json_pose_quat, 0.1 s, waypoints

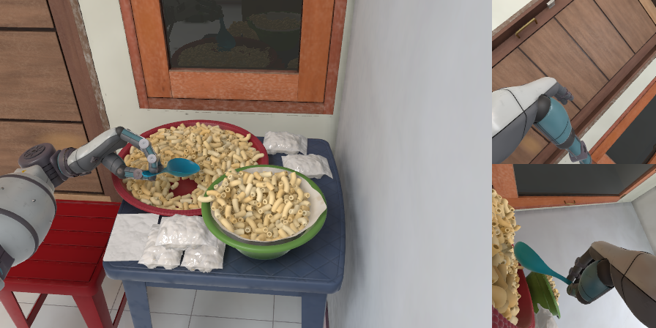R 540 -524 789, -37 -89 -28, 44 -43 79, 0, tips 23 45 153, 34 67 154, 12 64 154. L 637 102 896, 51 -86 -2, -83 -48 -28, 119, tips 21 14 152, 30 -130 154, 6 -130 154. Camera -153 -801 1351, 79 8 -61, 9 -100 -2
{"right": {"position": [0.540, -0.524, 0.789], "rotation": [0.527, 0.795, 0.086, -0.290], "gripper": 0.000, "thumb": [0.023, 0.045, 0.153], "index": [0.034, 0.067, 0.154], "middle": [0.012, 0.064, 0.154]}, "left": {"position": [0.637, 0.102, 0.896], "rotation": [0.258, 0.563, -0.439, 0.651], "gripper": 0.119, "thumb": [0.021, 0.014, 0.152], "index": [0.030, -0.130, 0.154], "middle": [0.006, -0.130, 0.154]}}

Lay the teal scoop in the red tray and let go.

{"right": {"position": [0.527, -0.516, 0.733], "rotation": [0.552, 0.800, 0.018, -0.234], "thumb": [0.026, 0.071, 0.143], "index": [0.032, 0.058, 0.150], "middle": [0.008, 0.050, 0.146]}}
